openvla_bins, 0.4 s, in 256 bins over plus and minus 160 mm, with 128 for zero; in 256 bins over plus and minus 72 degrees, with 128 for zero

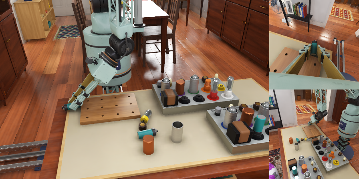R -271 59 1035, -64 75 16, -35 -47 81, 28. Base. Camera 617, -3 -86 -52

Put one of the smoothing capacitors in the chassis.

130 116 120 131 127 131 26 128 128 128
